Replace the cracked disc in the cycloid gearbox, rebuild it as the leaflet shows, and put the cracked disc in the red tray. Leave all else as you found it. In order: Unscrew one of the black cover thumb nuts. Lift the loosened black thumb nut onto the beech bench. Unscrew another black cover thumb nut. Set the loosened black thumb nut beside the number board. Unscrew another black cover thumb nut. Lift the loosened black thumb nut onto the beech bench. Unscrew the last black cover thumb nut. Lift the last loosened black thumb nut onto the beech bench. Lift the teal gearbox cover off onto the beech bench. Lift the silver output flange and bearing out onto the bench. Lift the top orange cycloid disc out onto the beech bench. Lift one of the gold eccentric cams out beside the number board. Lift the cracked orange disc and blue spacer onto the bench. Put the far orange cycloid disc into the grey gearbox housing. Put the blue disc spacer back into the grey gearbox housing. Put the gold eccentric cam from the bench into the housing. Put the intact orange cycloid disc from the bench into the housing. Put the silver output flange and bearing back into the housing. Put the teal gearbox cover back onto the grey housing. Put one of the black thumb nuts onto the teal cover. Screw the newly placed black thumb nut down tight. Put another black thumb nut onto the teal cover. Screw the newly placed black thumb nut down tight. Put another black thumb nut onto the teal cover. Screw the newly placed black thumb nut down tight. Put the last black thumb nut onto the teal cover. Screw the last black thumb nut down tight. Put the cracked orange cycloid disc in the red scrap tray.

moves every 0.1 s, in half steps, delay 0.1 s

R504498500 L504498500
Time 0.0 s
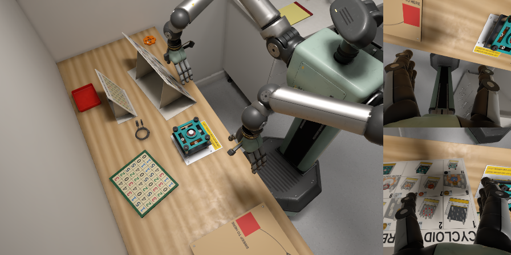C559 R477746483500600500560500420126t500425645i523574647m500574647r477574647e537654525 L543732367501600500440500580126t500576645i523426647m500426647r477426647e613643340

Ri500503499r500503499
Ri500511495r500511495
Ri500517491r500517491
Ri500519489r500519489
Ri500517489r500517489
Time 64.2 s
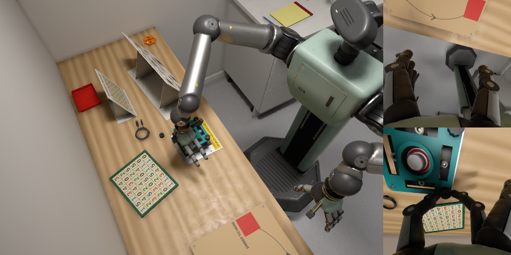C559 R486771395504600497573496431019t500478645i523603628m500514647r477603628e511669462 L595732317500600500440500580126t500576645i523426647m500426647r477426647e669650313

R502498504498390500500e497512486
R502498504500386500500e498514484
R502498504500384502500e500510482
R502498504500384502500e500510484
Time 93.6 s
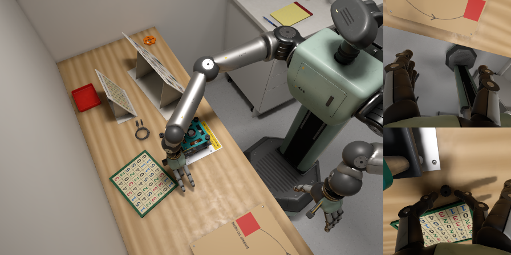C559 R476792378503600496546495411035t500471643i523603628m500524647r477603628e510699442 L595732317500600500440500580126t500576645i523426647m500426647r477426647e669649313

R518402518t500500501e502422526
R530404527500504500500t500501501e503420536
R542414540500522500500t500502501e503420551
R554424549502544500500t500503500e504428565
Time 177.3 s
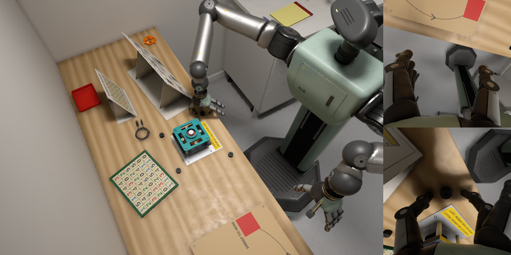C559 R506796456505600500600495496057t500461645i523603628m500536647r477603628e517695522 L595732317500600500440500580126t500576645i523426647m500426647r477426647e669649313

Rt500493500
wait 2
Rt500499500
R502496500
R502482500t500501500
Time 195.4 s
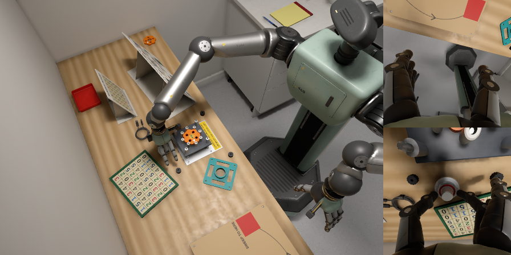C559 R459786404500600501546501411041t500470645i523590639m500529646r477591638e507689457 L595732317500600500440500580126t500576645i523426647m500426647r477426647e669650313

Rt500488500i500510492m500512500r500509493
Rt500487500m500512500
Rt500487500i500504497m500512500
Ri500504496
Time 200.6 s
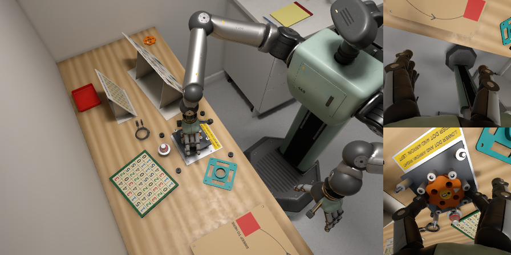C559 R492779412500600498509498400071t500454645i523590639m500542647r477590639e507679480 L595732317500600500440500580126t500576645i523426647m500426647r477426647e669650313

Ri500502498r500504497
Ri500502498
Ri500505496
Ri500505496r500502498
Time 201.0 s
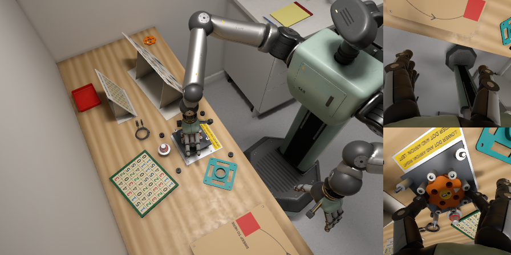C559 R492779412500600498509498400071t500454645i523596635m500543647r477595635e507679480 L595732317500600500440500580126t500576645i523426647m500426647r477426647e669650313

hold
hold
hold
R502486502i500504497r500507494
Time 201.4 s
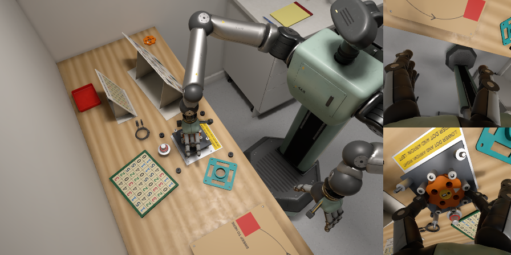C559 R492779412500600498509498400071t500454645i523600631m500543647r477597634e507679480 L595732317500600500440500580126t500576645i523426647m500426647r477426647e669650313

R502474502
R502468500
R502470500
R502482502
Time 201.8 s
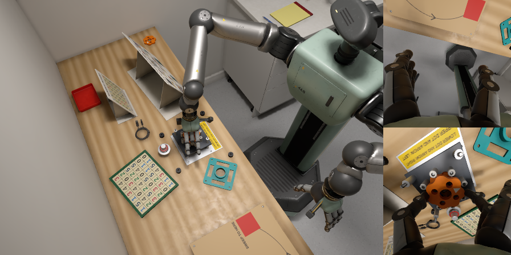C559 R492774412500600498509498400071t500454645i523604628m500543647r477603629e507677481 L595732317500600500440500580126t500576645i523426647m500426647r477426647e669650313

R502494502
hold
hold
R504482498502488500500e505482492
R513466493502474500500
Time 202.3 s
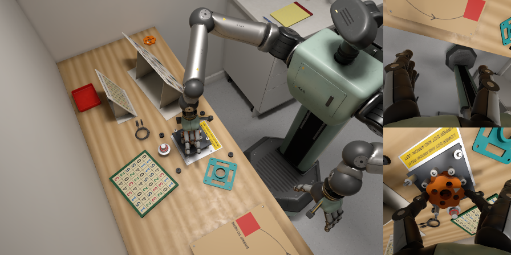C559 R492773412500600498510498400071t500454645i523604628m500543647r477603628e508676482 L595732317500600500440500580126t500576645i523426647m500426647r477426647e669650313

R530460477500458502500
R550464462500444502500
R565474448502432500500
R578488437502422500500e513474429
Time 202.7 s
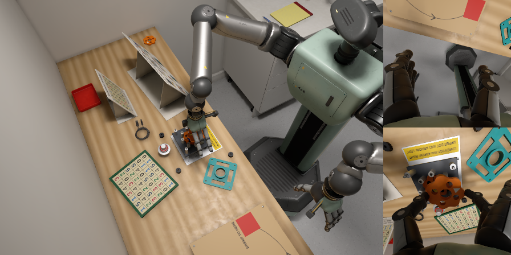C559 R499765406500600499544499410071t500454645i523604628m500543647r477603628e509671478 L595732317500600500440500580126t500576645i523426647m500426647r477426647e669650313

R581504433502420500500e513482423
R583512431500420500500e516488419
R582518435500422498500e518494417
R582522435500420498500e522496414
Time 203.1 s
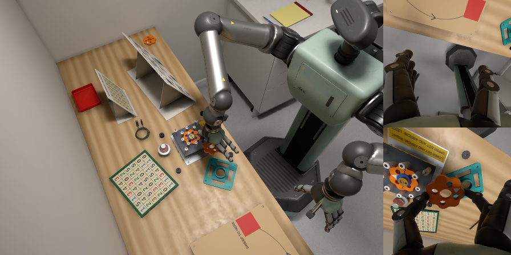C559 R517766391500600501587500451071t500454645i523604628m500543647r477603628e512666462 L595732317500600500440500580126t500576645i523426647m500426647r477426647e669650313

R578526437500422498500e526502414
R578532437500420498500e530506412
R576534439498420498500e534510415
R576538439498418498500e540514413
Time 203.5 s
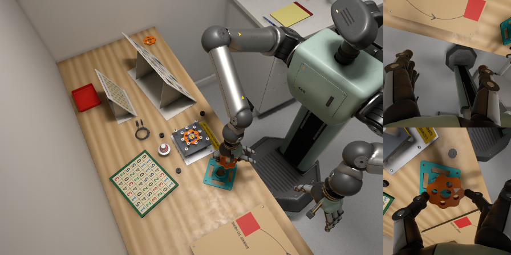C559 R533773377501600502600499509071t500454645i523604628m500543647r477603628e518666443 L595732317500600500440500580126t500576645i523426647m500426647r477426647e669649313

R574544443498420498500e544520416
R569550446498424498500e546524420
R561554451498426498500
R550556460498432498500
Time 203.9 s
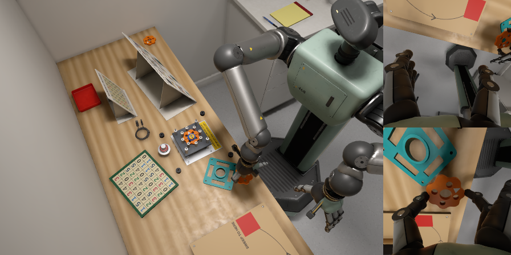C559 R549783364501600503577497563071t500454645i523604628m500543647r477603628e528669425 L595732317500600500440500580126t500576645i523426647m500426647r477426647e669650313

R530550479498452498500
R513540493498474500500
R502530500498490500500
R500524502
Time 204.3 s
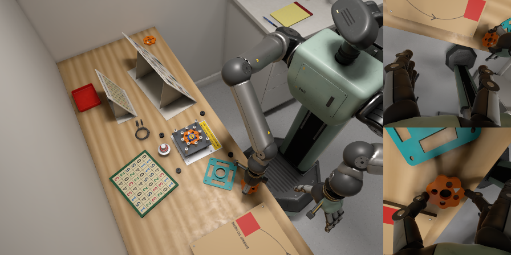C559 R554794359501600503554497584071t500454645i523604628m500543647r477603628e534676415 L595732317500600500440500580126t500576645i523426647m500426647r477426647e669649313

R502514504
hold
hold
R500500502
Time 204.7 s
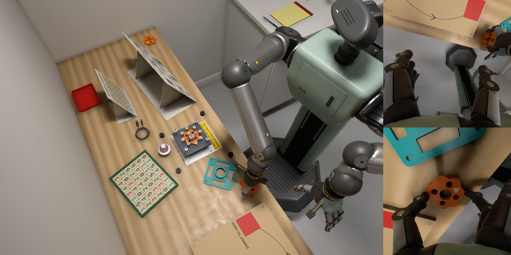C559 R554796359501600503554497584071t500454645i523604628m500543647r477603628e534678414 L595732317500600500440500580126t500576645i523426647m500426647r477426647e669649313

Rt500507499m500489499
Rt500502500m500496500
Rt500499500m500501500
hold
Rt500498500
Rm500501500
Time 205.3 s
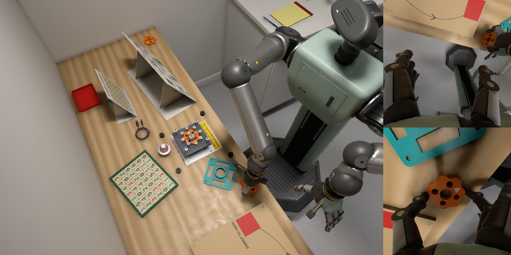C559 R554796359501600503554497584073t500454644i523604628m500545647r477603628e534678414 L595732317500600500440500580126t500576645i523426647m500426647r477426647e669649313

Rt500496500m500502500
Rt500493500m500505500
Ri500499501r500499501
Rt500493501m500503500
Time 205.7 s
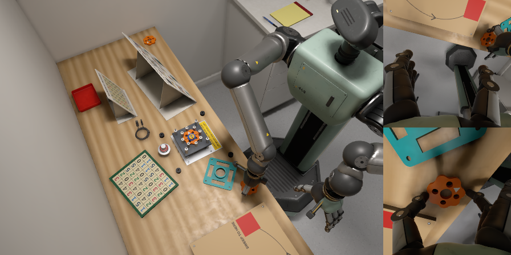C559 R554796359501600503554497584077t500452644i523604628m500547647r477603628e534678414 L595732317500600500440500580126t500576645i523426647m500426647r477426647e669649313

hold
hold
R500498502t500498500
R500490502t500499500
R500478502
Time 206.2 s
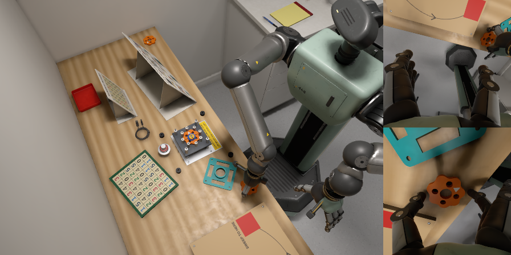C559 R554796359501600503554497584086t500446645i523603629m500549647r477603629e534678414 L595732317500600500440500580126t500576645i523426647m500426647r477426647e669649313

R502474504t500502500
R502476504t500503500
hold
R500494502
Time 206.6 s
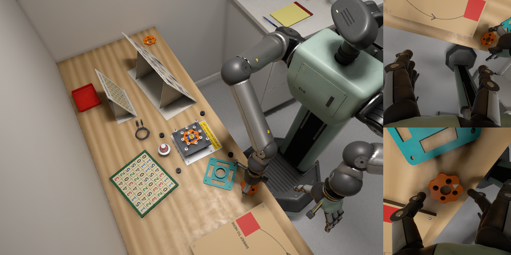C559 R554792359501600503554497584085t500447645i523603629m500549647r477603629e534675415 L595732317500600500440500580126t500576645i523426647m500426647r477426647e669649313

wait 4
R500498504
hold
hold
hold
